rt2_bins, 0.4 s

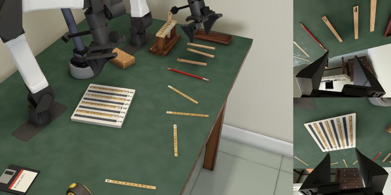R 160 -100 931, 26 7 -96, -34 94 -3, 75. L 336 303 912, 42 -4 -91, 40 91 14, 75. Camera 837 -940 1626, -40 68 -61, 86 51 1

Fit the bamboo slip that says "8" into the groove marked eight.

1 128 128 128 128 128 128 1 128 128 128 128 128 128 0
